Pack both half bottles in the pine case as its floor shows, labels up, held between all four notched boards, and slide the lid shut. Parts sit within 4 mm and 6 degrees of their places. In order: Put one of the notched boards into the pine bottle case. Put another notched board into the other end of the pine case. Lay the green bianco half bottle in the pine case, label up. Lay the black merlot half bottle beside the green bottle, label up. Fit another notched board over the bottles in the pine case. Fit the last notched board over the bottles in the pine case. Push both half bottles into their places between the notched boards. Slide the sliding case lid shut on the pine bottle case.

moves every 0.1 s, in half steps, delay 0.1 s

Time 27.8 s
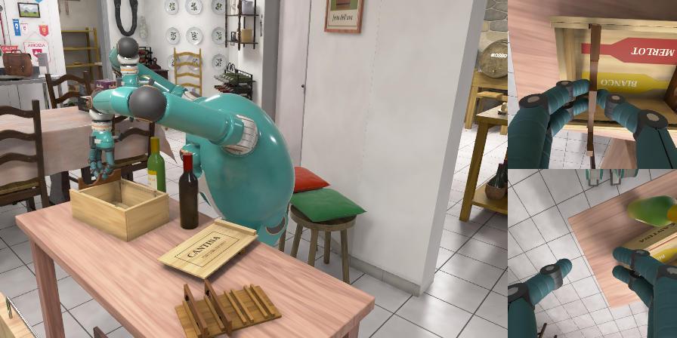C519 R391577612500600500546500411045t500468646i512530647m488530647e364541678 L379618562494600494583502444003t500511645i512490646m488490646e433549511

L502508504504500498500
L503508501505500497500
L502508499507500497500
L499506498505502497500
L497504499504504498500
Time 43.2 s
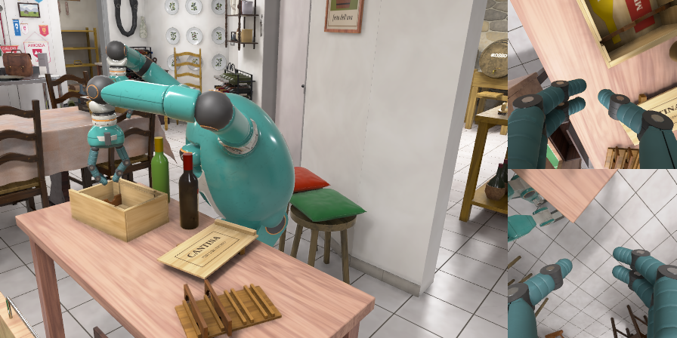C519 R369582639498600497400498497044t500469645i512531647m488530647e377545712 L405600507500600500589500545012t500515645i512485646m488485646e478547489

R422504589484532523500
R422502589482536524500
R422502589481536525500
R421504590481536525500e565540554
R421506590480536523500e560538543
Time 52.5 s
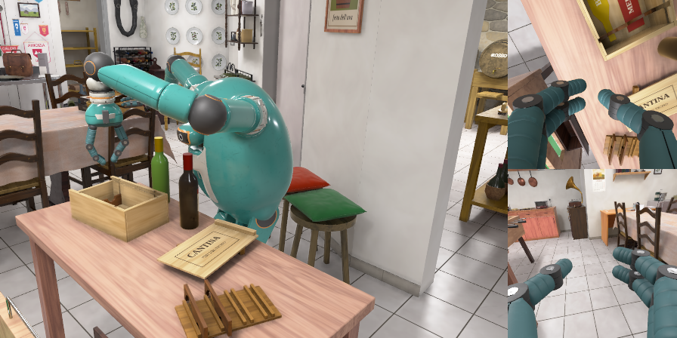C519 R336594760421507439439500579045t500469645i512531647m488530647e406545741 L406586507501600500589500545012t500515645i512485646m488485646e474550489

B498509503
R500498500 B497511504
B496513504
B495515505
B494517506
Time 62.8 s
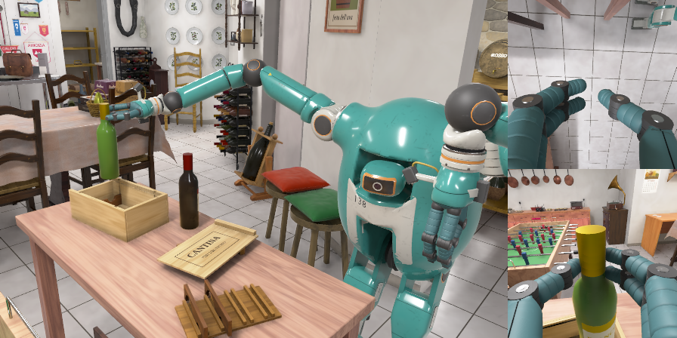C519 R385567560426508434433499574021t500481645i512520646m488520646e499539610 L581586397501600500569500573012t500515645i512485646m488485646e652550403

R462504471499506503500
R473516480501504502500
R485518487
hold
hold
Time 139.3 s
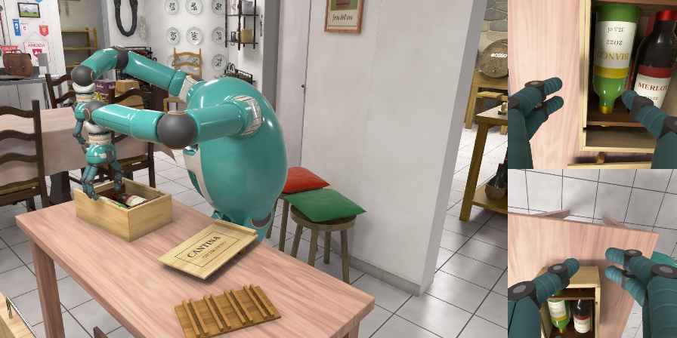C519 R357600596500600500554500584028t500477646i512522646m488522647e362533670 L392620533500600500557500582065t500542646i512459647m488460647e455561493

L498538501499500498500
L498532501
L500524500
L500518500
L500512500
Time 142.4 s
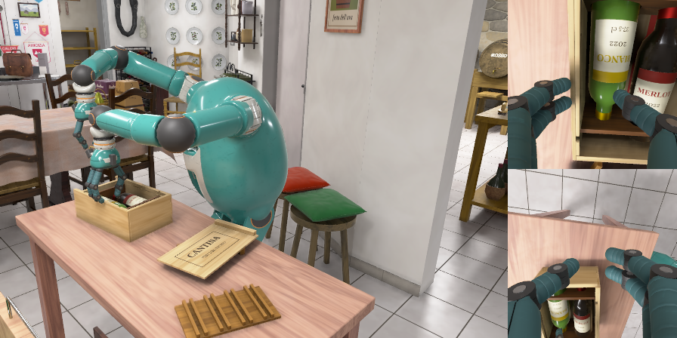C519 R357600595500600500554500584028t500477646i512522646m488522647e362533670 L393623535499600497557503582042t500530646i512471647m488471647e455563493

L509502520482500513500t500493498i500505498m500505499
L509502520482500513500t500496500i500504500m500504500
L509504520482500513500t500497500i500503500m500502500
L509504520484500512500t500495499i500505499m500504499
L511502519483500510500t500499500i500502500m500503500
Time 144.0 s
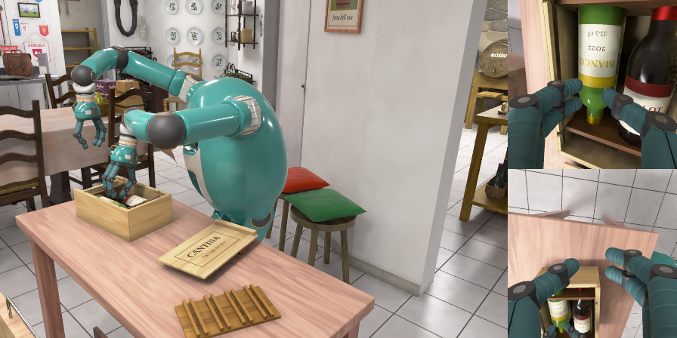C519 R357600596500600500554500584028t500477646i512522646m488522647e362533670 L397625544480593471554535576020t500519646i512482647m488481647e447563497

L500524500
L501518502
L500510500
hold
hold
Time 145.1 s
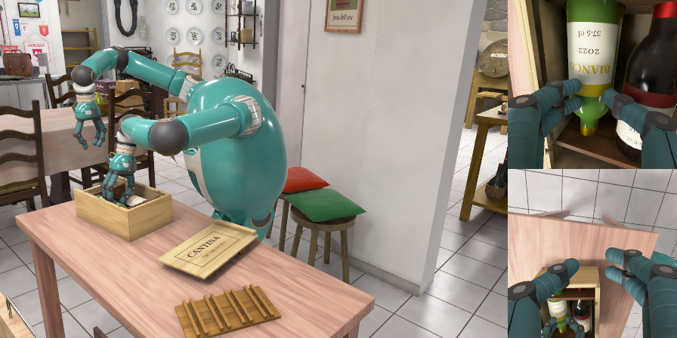C519 R357600596500600500554500584028t500477646i512522646m488522647e362533670 L396632543484596477555528579022t500520646i512480647m488481647e449566496

L497506495511500490500
Li500502500m500501500
hold
Lt500499499
Li500502501
L504502503495500503500
L506494504489500505500m500501500
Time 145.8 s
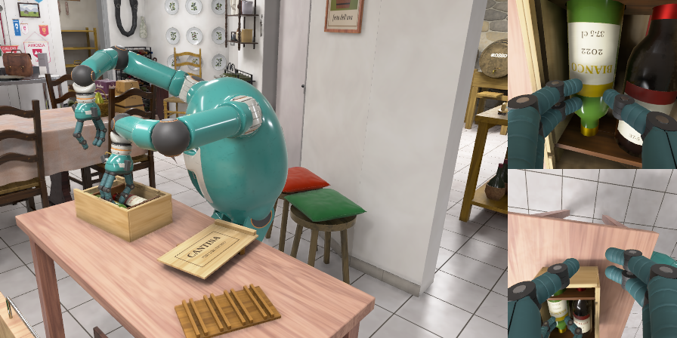C519 R357600596500600500554500584028t500477646i512522646m488522647e362533670 L396631543488598483556521580022t500520646i512481646m488481647e451566495

L504476503493500503500e494478505
L501458502498498501500t500497500m500504500
L503454505501490502500t500496500m500505500
L502462510504478505500m500505500
L503472516508460507500t500496500m500505500
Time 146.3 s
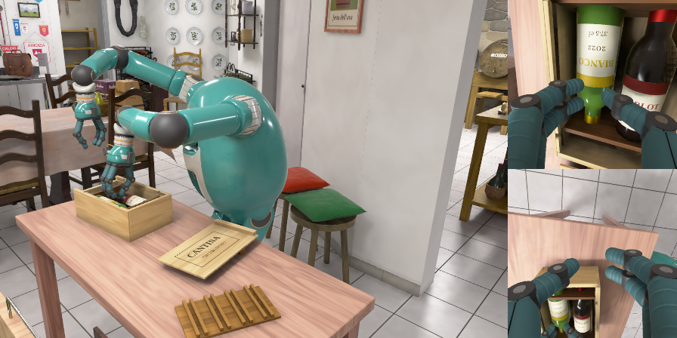C519 R357600596500600500554500584028t500477646i512522646m488522647e362532670 L397624543485596478553526581017t500518645i512483647m488484647e450561496

L504480522510444511500t500496500m500505500
L506486526510438513500t500496500m500505500
L506488528510436513500t500496501m500505500
L508494527512434512500t500496501m500505500
L506500528512434512500t500496500m500505500
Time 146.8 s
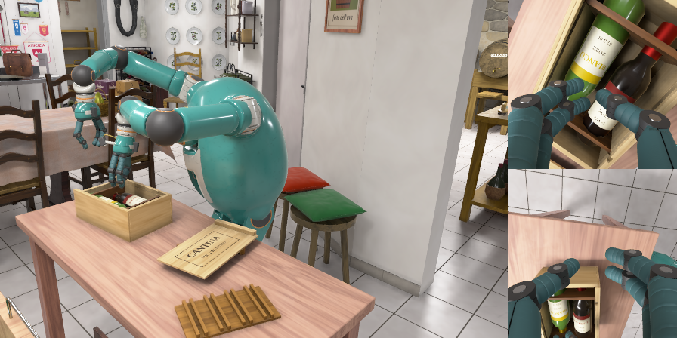C519 R357600596500600500554500584028t500477646i512522646m488522647e362532670 L398618549486597479505522598008t500512645i512483647m488491647e446560498

L506508526510434513500t500494500
L506512526510436513500t500497499i500504499m500502499
L506514526510438513500t500494497i500508498m500505498
L507514523510442511500t500490495i500511496m500508496
L504512518508454507500i500509497
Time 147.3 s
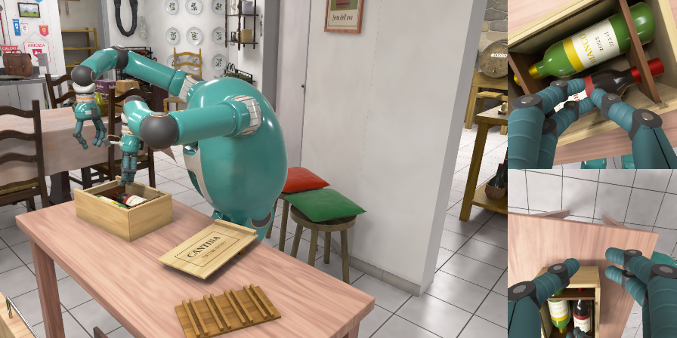C519 R357600596500600500554500584028t500477646i512522646m488522647e362532670 L400620556487597481451510587000t500507645i512484647m488496646e442564501

L501508513507468506500t500495498i500504499m500505498
L501504506504484503500t500501501i500497502m500502500
hold
Li500498501
L500500500500500500500t500498499
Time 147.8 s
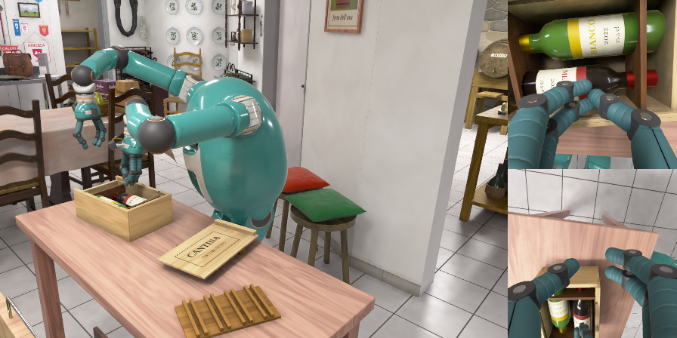C519 R357600595500600500554500584028t500477646i512522646m488522647e362532670 L400622560487598482427503568000t500505645i512491646m488496647e440567502

Lt500498499i500501500m500502499
L500502500
L500510500
L500520500
L500526500
L499528498
L499524498
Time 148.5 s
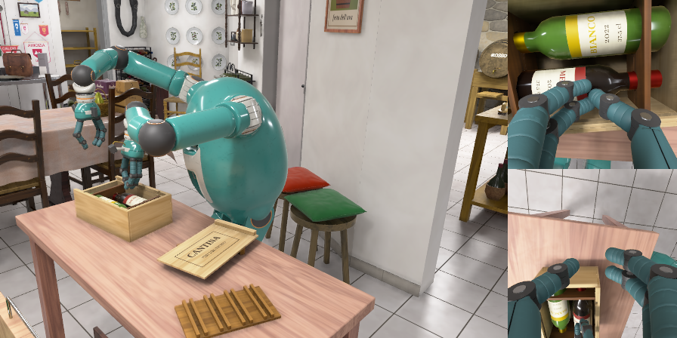C519 R357600596500600500554500584028t500477646i512522646m488522647e362533670 L400625560487598482427503568000t500505645i512491646m488496647e440569502

L500516500e498502501
L501512502e498500501
L500510500498500501500
L501508502493500503500t500497499i500501500m500503499
L504508505489500505500t500493497i500504498m500506497
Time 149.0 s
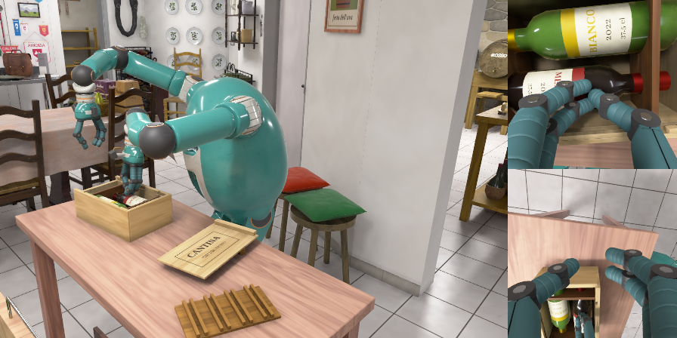C519 R357600596500600500554500584028t500477646i512522646m488522647e362532670 L400630560487597482427503568000t500504644i512491646m488496646e440571503

L505508506488500508500t500491496i500506498m500508497e483496515
L504508505486498509500t500492496i500505498e483488515
Lm500507497e487492510
hold
L499506498500500500500
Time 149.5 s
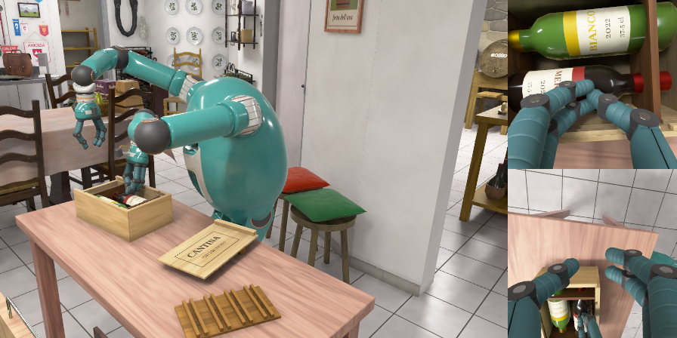C519 R357600596500600500554500584028t500477646i512522646m488522647e362532670 L401630561481594472426505567000t500502644i512494645m488498646e436569506

hold
hold
L501508502498500501500
L501510502496500502500
hold
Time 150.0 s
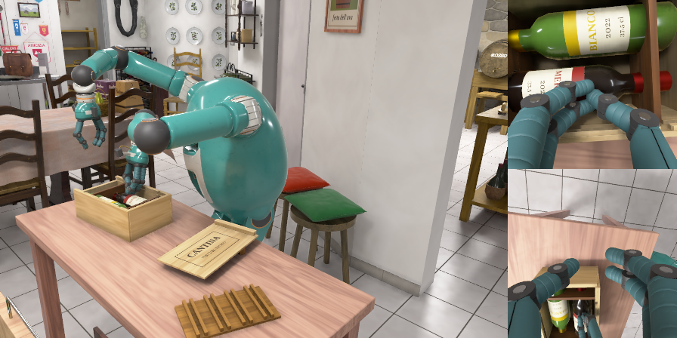C519 R357600596500600500554500584028t500477646i512522646m488522647e362533670 L401630561481594472426505567000t500502644i512494645m488498645e436569506

L502508499
hold
hold
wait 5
L500508500
L503510501502500499500
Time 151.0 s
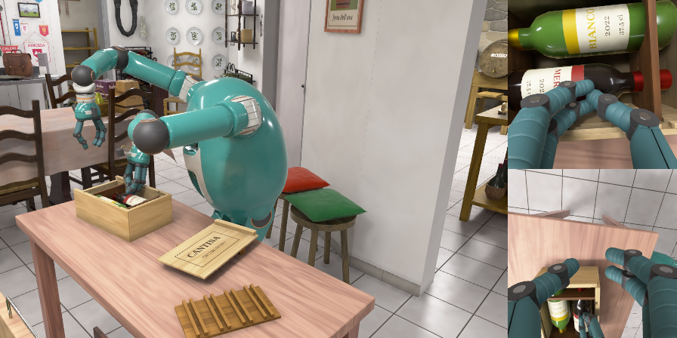C519 R357600596500600500554500584028t500477646i512522646m488522647e362533670 L402630562480594471426505567000t500502643i512494645m488498645e435569507

hold
hold
hold
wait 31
L498500496e500490500
L498490496m500506498e500478500
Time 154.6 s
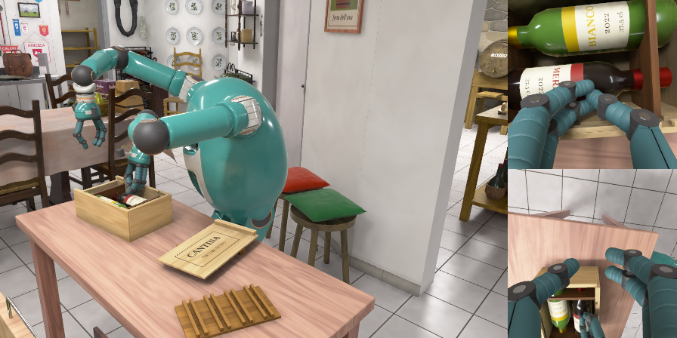C519 R357600596500600500554500584028t500477646i512522646m488522647e362533670 L402631562480594472426504567000t500502643i512494645m488498645e435569507

L500482496501500497500t500500499i500498500m500500499e502476499
L501478497501500493500t500513501i500490501m500489500
L503482496503498483500t500521502i500484502m500483501
L504488494505496473500t500520502m500482501
L506492493506496466500e497480504
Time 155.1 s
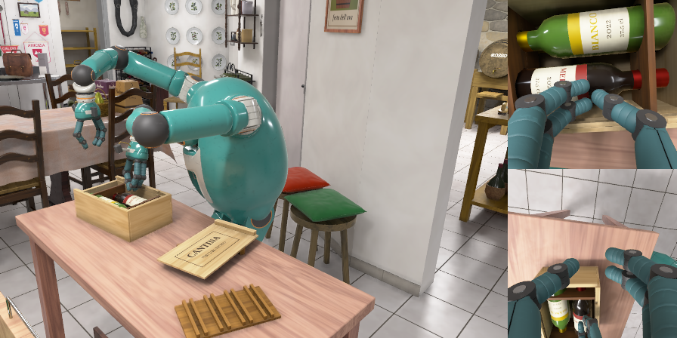C519 R357600596500600500554500584028t500477646i512522646m488522647e362533670 L402626561486595473426509567007t500512644i512486646m488490646e435564507

L506492493508496465500e494470507
L506490493508496465500m500497500e493478510
L506492493508496465500e490484511
L506492493508496465500e487478515
L506494495508496465500e486480518
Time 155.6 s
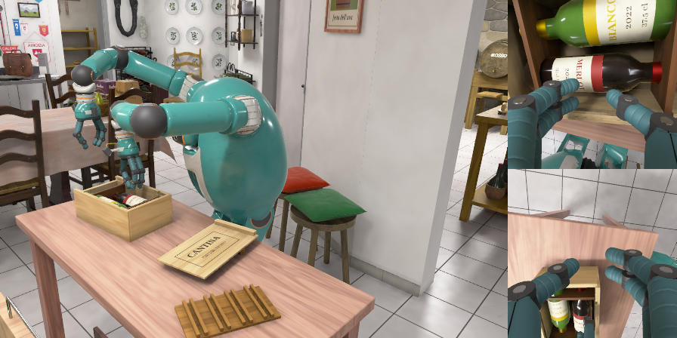C519 R357600596500600500554500584028t500477646i512522646m488522647e362532670 L404624559515596478429526565029t500524645i512478647m488478646e434559508

L506492495506496466500e485480520
L506496495505496469500e485484520
L505512496505498478500e485492516
L501524497501500488500e491502509
L501526497500500496500e495512504
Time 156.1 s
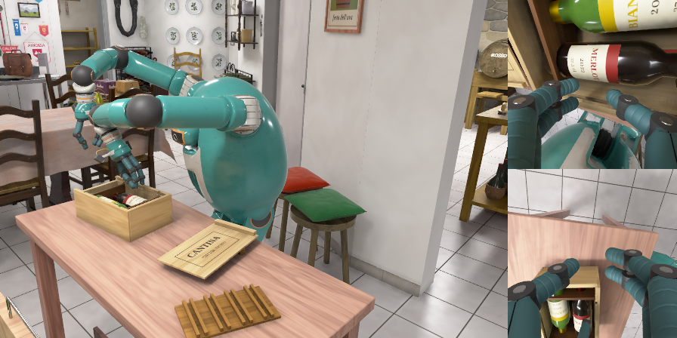C519 R357600596500600500554500584028t500477646i512522646m488522647e362532670 L407623558546588485438543565030t500524645i512478647m488477646e430554513

L500522500e498512501
L500518500
L500516500
L500512500
L503510501
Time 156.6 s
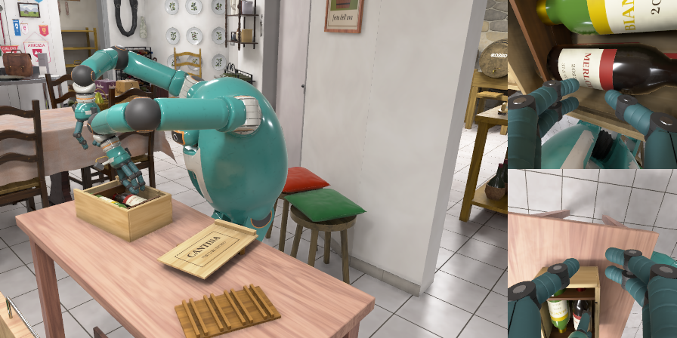C519 R357600596500600500554500584028t500477646i512522646m488522647e362532670 L407628558547587485439544565027t500522645i512478647m488477646e429557514

L504510500t500504502
L504510500t500505502
Lt500506502
Lt500507503
Lt500507503
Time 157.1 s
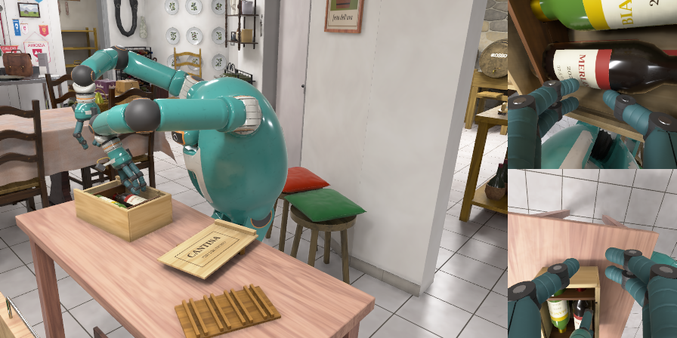C519 R357600596500600500554500584028t500477646i512522646m488522647e362533670 L407629559547587485439544565026t500521644i512478647m488477646e429557514

Lt500508503
hold
L498502496t500507501
L498494496
L498482496
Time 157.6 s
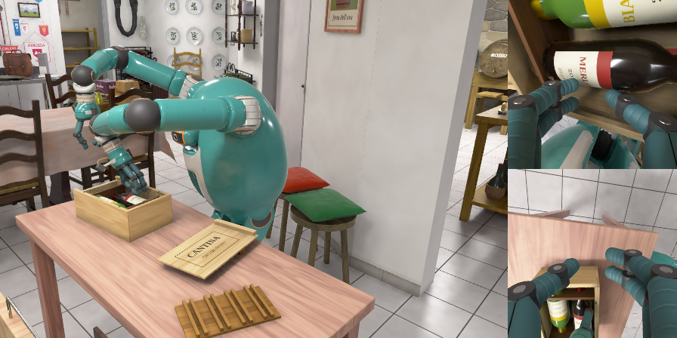C519 R357600596500600500554500584028t500477646i512522646m488522647e362533670 L408629559547587485439544565029t500523646i512478647m488477646e429557514

L493478490
L490478483t500498499
L485486476t500496499
L480494472t500495499
L481506474
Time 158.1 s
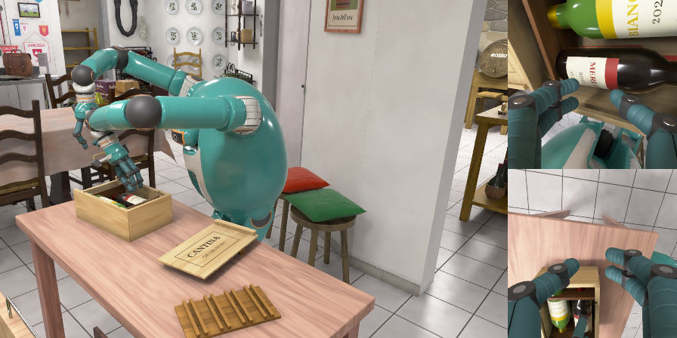C519 R357600596500600500554500584028t500477646i512522646m488522647e362532670 L405625555547587485438544565033t500527646i512478647m488477646e430555513

L486514480
L493512490
hold
hold
L498506496
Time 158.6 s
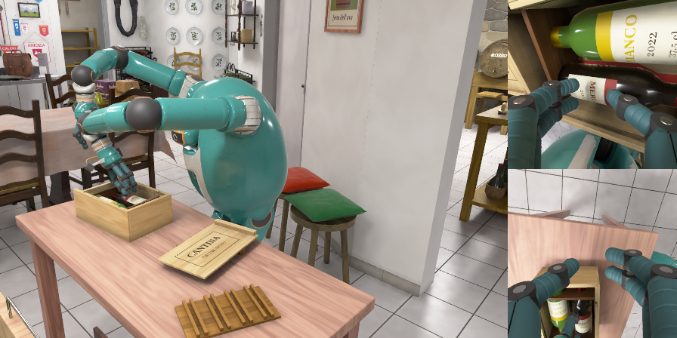C519 R357600596500600500554500584028t500477646i512522646m488522647e362533670 L402627551547587485438545565030t500524646i512478647m488477646e430556513

L496510491
L497512493
L499514498
Lt500502501
L501508497t500504502
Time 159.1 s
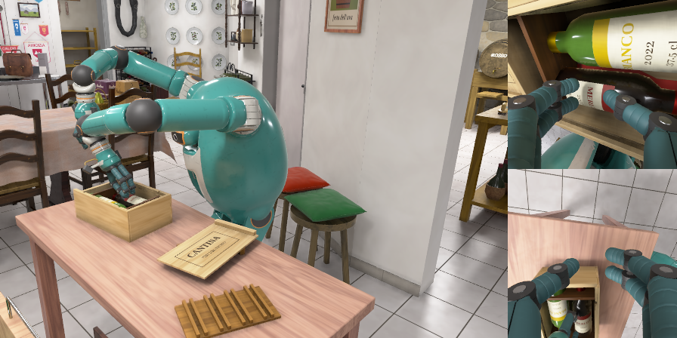C519 R357600596500600500554500584028t500477646i512522646m488522647e362532670 L401628550547587485438544565025t500520644i512478647m488477646e430557513

L503508496t500506502
Lt500507502
Lt500508502
Lt500509503
Lt500510503
hold
Lt500511503
L502508499t500512503
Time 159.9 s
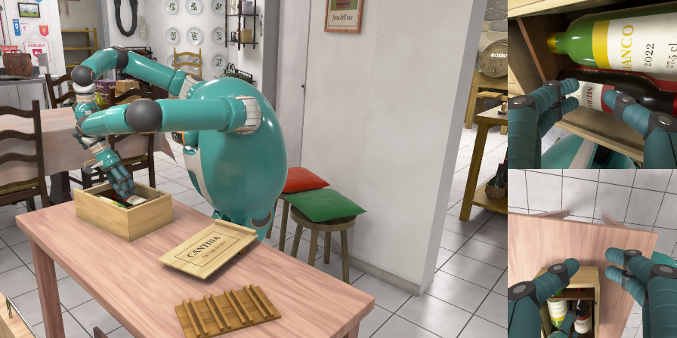C519 R357600596500600500554500584028t500477646i512522646m488522647e362533670 L401628549547587485438544565026t500520644i512478647m488477646e430557513

L501508497
Lt500513504
L502510499t500513504
Lt500514504
hold
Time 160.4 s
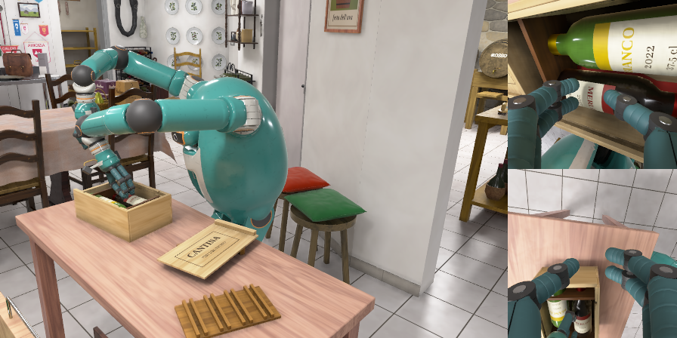C519 R357600596500600500554500584028t500477646i512522646m488522647e362533670 L401628549547587485438544565027t500521645i512478647m488477646e430557513

Lt500515503
hold
Lt500516503
hold
L504508503
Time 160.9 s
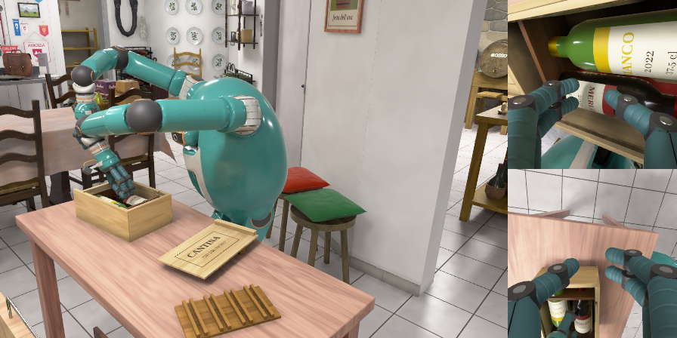C519 R357600595500600500554500584028t500477646i512522646m488522647e362533670 L401629549547587485438544565028t500523645i512478647m488477646e430557513

L504506503500500500500t500514503
Lt500508501
Lt500503500
Lt500499500
Lt500497500
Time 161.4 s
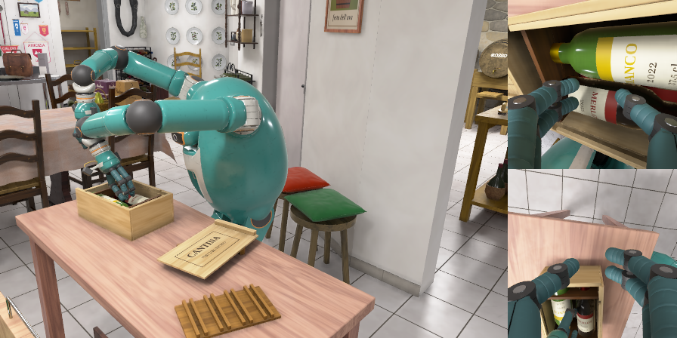C519 R357600595500600500554500584028t500477646i512522646m488522647e362532670 L401629549547587485438544565040t500535648i512478647m488477646e430558512

Lt500495499
L501502502t500494499
L501500502t500494499
L500488500t500495499
L501476502t500496499
L510476513
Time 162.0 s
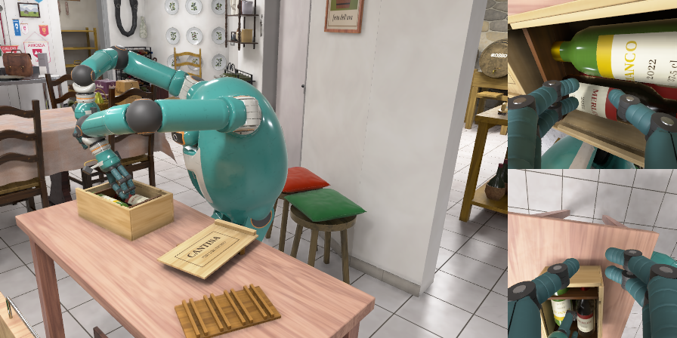C519 R357600595500600500554500584028t500477646i512522646m488522647e362532670 L401628549547587485438544565032t500526646i512478647m488477646e430557513

L520486528
L523494536
L523498536498500501500
L521506530
L516514526
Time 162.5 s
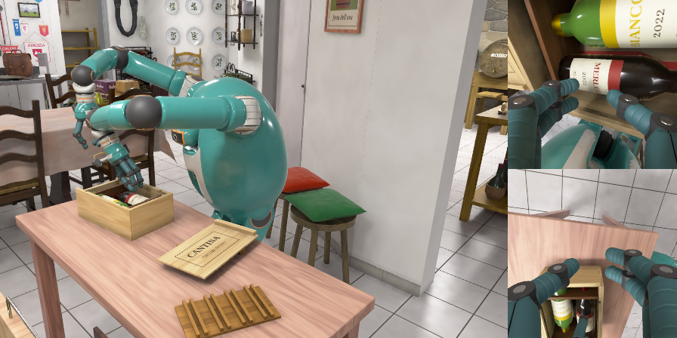C519 R357600596500600500554500584028t500477646i512522646m488522647e362533670 L406625557546587484438544565030t500525646i512478647m488477646e430555513

L509514515
hold
hold
hold
L499504498
L497508499
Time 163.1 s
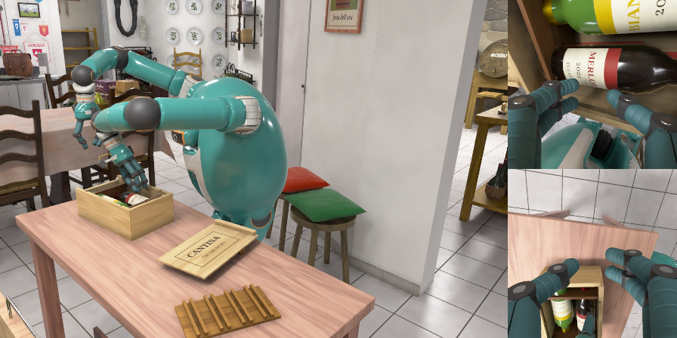C519 R357600595500600500554500584028t500477646i512522646m488522647e362532670 L408627559546587485438544565030t500525646i512478647m488477646e429556514

L498512501
L498512501
L502510499
L504510498
Lt500504501
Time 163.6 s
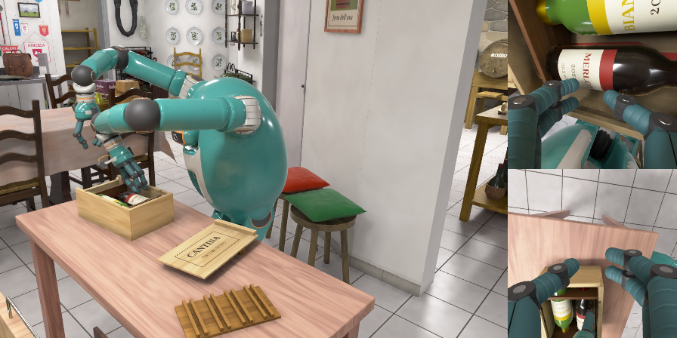C519 R357600596500600500554500584028t500477646i512522646m488522647e362533670 L408628560546587485438544565026t500521644i512478647m488477646e429557514

Lt500505502
Lt500506502
Lt500507503
Lt500508503
hold
Lt500509503
L502508499t500510503
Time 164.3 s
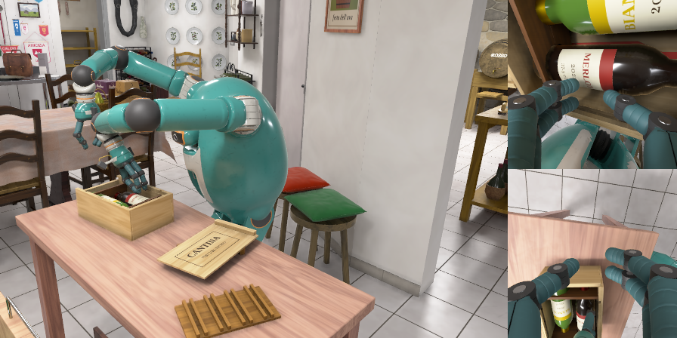C519 R357600596500600500554500584028t500477646i512522646m488522647e362533670 L408628560546588485438544565026t500521645i512478647m488477646e429557514

L502510499
L503510501t500511503
L503510501
L502510499t500511503
Lt500510502
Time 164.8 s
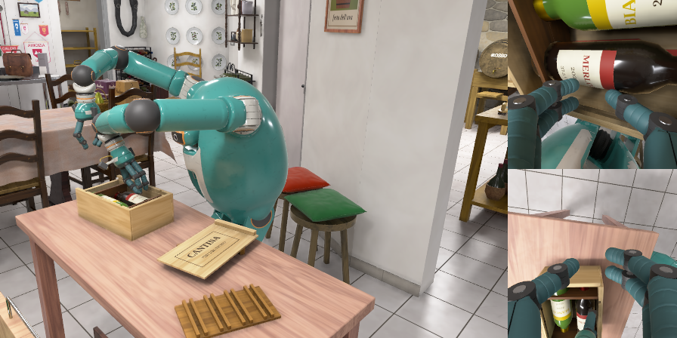C519 R357600596500600500554500584028t500477646i512522646m488522647e362533670 L409629561546587485438544565030t500525646i512478647m488477646e429557515

L499500498
L499496498
L497490499t500504500
L499488498t500501500
L499492498t500495499
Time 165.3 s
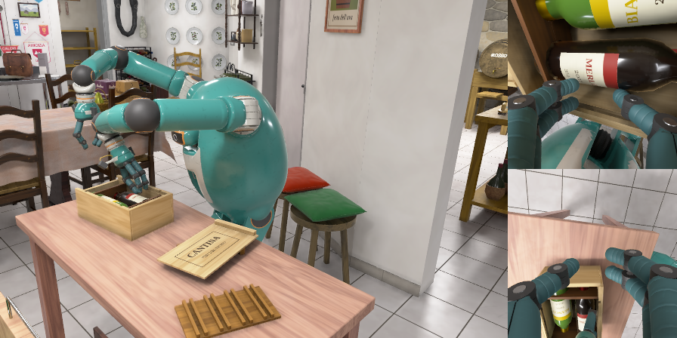C519 R357600595500600500554500584028t500477646i512522646m488522647e362533670 L408628560546587485438544565037t500532647i512478647m488477646e429557514

L500496500t500493499
Lt500493499
Lt500496499
hold
L497498495
L492492488500498500500e502488499
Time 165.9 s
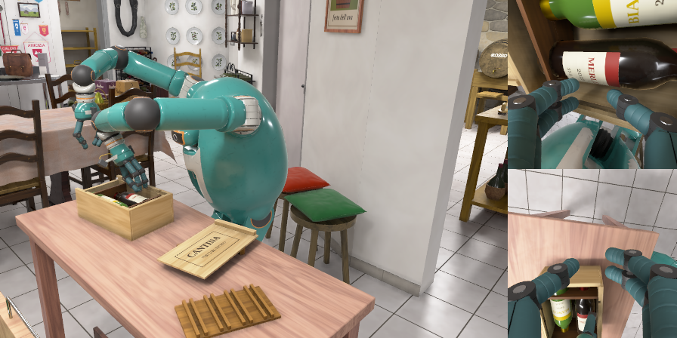C519 R357600596500600500554500584028t500477646i512522646m488522647e362532670 L408627560546587485438544565030t500525646i512478647m488477646e429556514

L484490481
L480494476
L483502477
L489508481
L493512490
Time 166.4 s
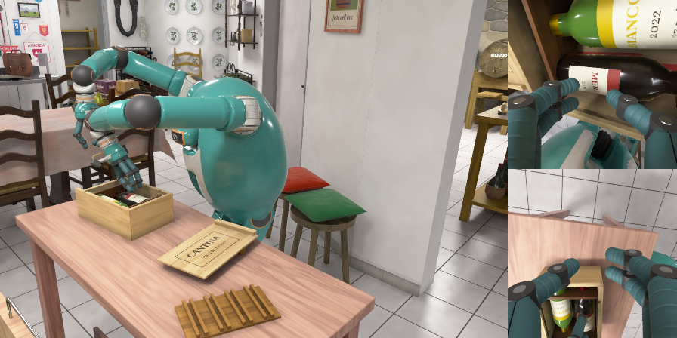C519 R357600595500600500554500584028t500477646i512522646m488522647e362533670 L404626555547587485437544564030t500524646i512478647m488477646e429555514

L496514497
L497512499
L498510496
L499508494
L499506494t500505502
